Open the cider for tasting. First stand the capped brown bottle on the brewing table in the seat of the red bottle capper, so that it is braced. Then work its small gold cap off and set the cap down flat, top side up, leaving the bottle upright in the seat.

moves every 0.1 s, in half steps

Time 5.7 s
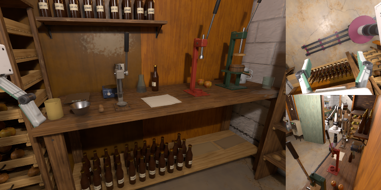C519 R429536311508599493401507492126e315418295

hold
B502500501
B507500502
B515500505
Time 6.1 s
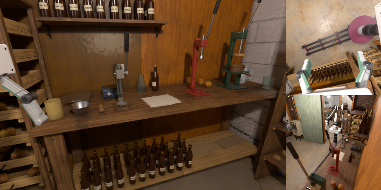C519 R431536312508599493401507492126e316418295

B523500507
B530500510
B536499512
B543499514
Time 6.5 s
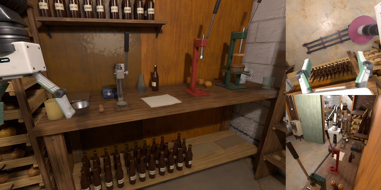C519 R443536319508599494401507489126e327418299

B549499516
B555498517
B559497519
B563496521
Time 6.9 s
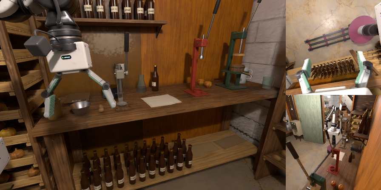C519 R465536332508599494402507483126e349418305

B567494522
B570493522
B572492523
B573491524
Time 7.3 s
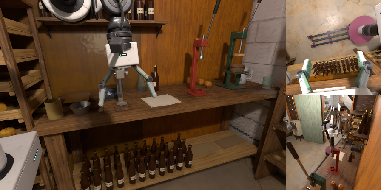C519 R488536346509599494403507478126e377418313

B573489524
B573488524
B571487523
B569486523
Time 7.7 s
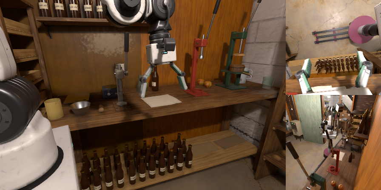C519 R519536364509599495405507470126e407418322

B566485522
B563485521
B558486519
B553486518
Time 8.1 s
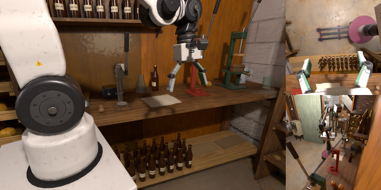C519 R539536377509599495407507465126e433418330

B548486516
B542487514
B536489512
B529491510
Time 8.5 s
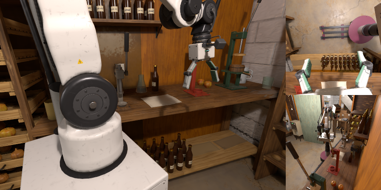C519 R557536387509599496408507461126e452418335

B522492508
B515494506
B508497503
hold
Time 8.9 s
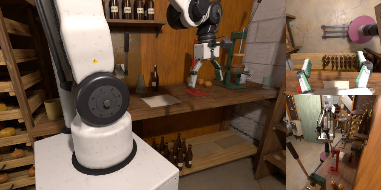C519 R562536390509599496409507459126e459418337

hold
hold
hold
hold
hold
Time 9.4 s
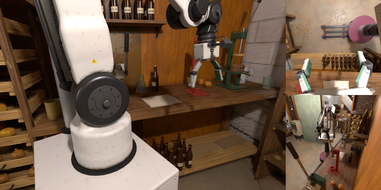C519 R562536390509599496409507460126e459418337

hold
R504502515504510500500
R509506534510520498500
R515510566517538496500
R519514591523554497500
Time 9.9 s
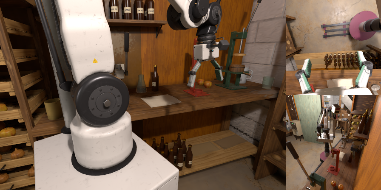C519 R563537394510599499406509468126e461418338

R520516614529568498500
R520518629534576502500
R516518638539582506500
R511518643542584510500
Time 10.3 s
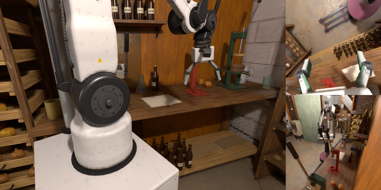C519 R566539410512599509401512503126e470418343

R506518645542584514500
R500518644540584518500
R495516644540582524500
R491516645541582527500
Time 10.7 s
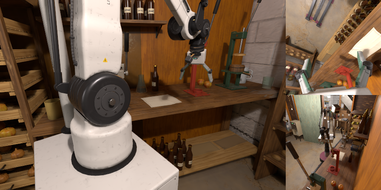C519 R567542433513596524413500549126e478418351

R485516644541582531500
R478516643541582536500
R472516643541580542500
R468516641541580546500
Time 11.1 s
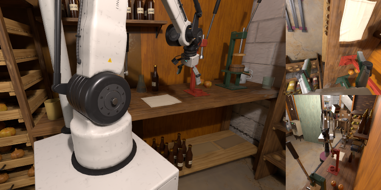C519 R564544456512591539445473579126e485420360

R465516640539578550500
R458516639538578554500
R453516637535576559500
R447516634535576564500
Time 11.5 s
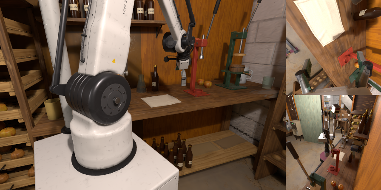C519 R557547481507584554499446584126e491423370

R444516633534574567500
R438516630532572571500
R433518628530570576500
R429518626528570580500
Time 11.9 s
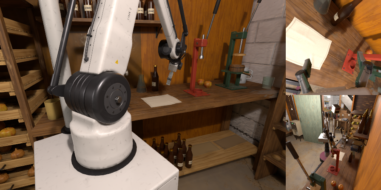C519 R549550499503576565545441567126e494428381

R425518622527568584500
R420518618525566587500
R423518606522560584500
R427518592518552578500
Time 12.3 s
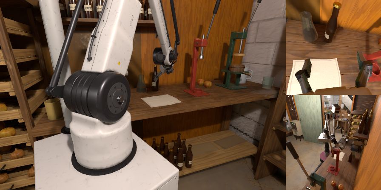C519 R537553518496566575587465535126e496433393

R440514572513540565500
R455510552510528548500
R474506530505516528500
R487502514502508514500
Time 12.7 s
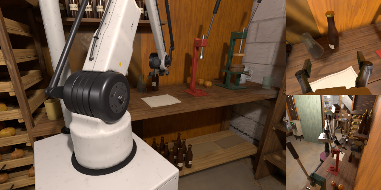C519 R528555530492558581599498511126e495437400

hold
R499500502
hold
hold
hold
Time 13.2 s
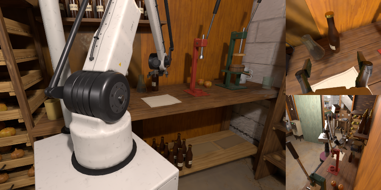C519 R527555531492558581600500510126e495437400

R500508511500500500496
R499518526500500500486
R500534550
R502546569500500500483
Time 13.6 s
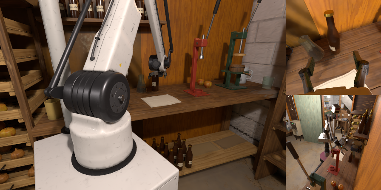C519 R527558535492558581600500510110e496440403

R501556583
R500558590500500500489
R498554589
R498546584500500500492
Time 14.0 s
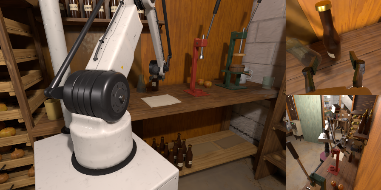C519 R527567549492558581599500510093e498449415

R498538580
R496530575500500500496
R493524565
R495516552
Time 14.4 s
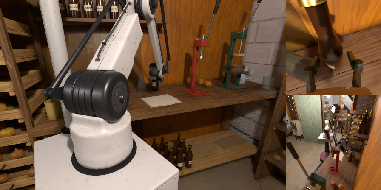C519 R526572560491558581599500510085e499458423

R496510533
hold
hold
R499500502501500498460
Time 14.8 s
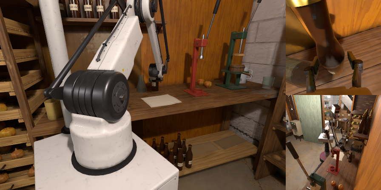C519 R526573564492558581599500510085e499460425

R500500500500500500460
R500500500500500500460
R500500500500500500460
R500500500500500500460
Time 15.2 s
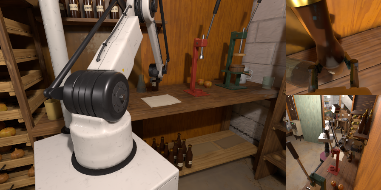C519 R526573564492558581599500510058e499460425

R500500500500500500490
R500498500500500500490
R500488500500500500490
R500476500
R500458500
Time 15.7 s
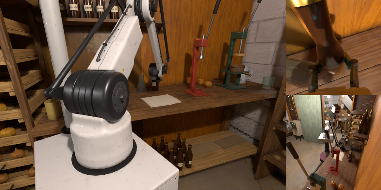C519 R526572564492558581599500510057e499460425

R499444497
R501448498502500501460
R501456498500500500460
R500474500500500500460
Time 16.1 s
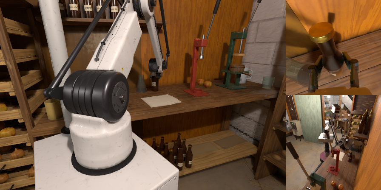C519 R526564564491558581599500510059e497455421

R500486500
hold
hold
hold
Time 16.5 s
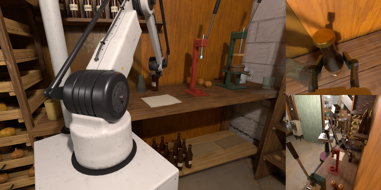C519 R526562564492558581599500510059e497454420

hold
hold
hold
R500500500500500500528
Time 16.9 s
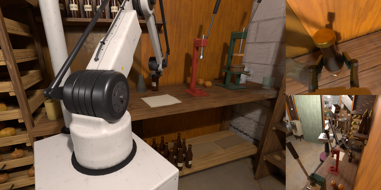C519 R526562564492558581599500510057e497454420

hold
hold
R500500500
hold
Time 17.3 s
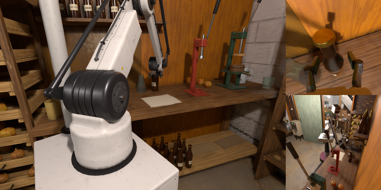C519 R526562564492558581599500510086e497454420

hold
R500506500
R500518500
R500532500
R499548502
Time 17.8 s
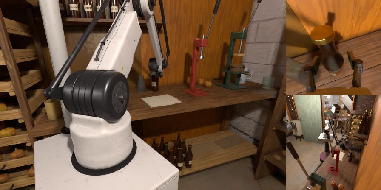C519 R526564564492558581599500510086e498455421

R500552500
R500548500
R502534501
R500520500
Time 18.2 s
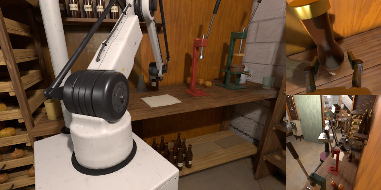C519 R526571564492558581599500510086e499460425

hold
hold
R500500500500500500460
R500500500500500500460
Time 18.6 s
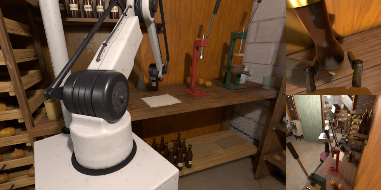C519 R526573564492558581599500510086e499460425

R500500500500500500460
R500500500500500500460
R500500500500500500460
R500500500500500500490
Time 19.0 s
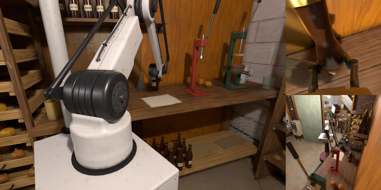C519 R526573564491558581599500510057e499460425

R500500500500500500490
R500500500500500500490
R500494500
R500482500
R500466500
R501448498
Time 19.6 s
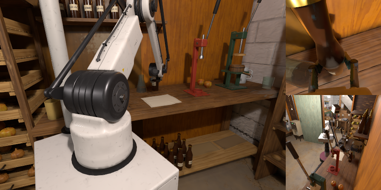C519 R526572564491558581599500510057e499459424

R501442498
R501448498
R501460498
hold
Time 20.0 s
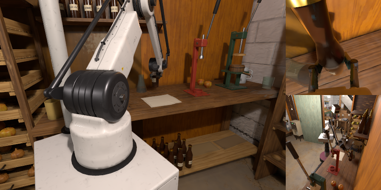C519 R526563564491558581599500510057e497455421

hold
hold
hold
R511498490500502500500
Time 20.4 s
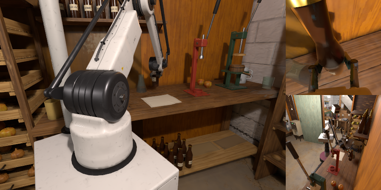C519 R526562564491558581599500510057e497454420

R527498479500504500500
R554496462500506500500
R575496448500508500500
R594496434500510500500
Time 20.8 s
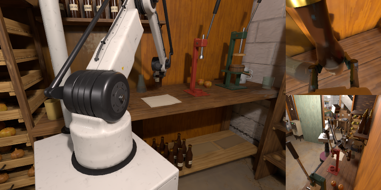C519 R535562558494558581600500507057e500453418

R604498428500510500500
R610498424500510500500
R613498423500512500500
R613498421500512500500
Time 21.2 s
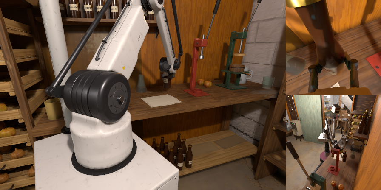C519 R550562548498558582600500502057e506451413

R612498420500512500500
R612498420500512500500
R613496423500512500500
R613496423500512500500
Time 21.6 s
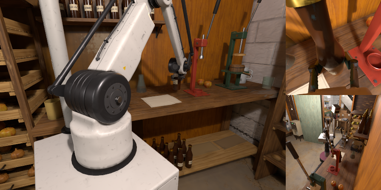C519 R570562534504558582600501495057e513450407

R613496423501512498500
R607498425501512498500
R596498431500510500500
R577498444500508500500
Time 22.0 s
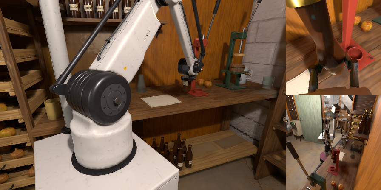C519 R586562523509557581599500489057e519449402

R557498460
R535498476498504499500
hold
hold
